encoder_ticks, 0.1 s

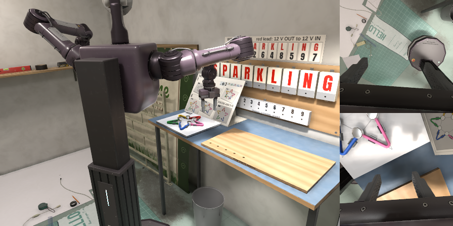R joints 107 56 -116 107 -76 5 -78, 454 -283 137, 0 0 -100, 61 -79 0, 60. L joints 16 135 -18 115 -73 40 108, 327 462 331, 0 0 -100, 0 -100 0, 110. Torso joints 804. Base. Camera -777 -601 571, 86 40 -33, 40 -91 -5
3266,2685,726,3267,1184,2108,1162,60,2235,3579,1846,3357,1222,2501,3273,110,804,0,0,2048

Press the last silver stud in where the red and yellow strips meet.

3271,2697,725,3272,1177,2109,1155,60,2234,3578,1846,3356,1223,2501,3273,110,804,0,0,2048
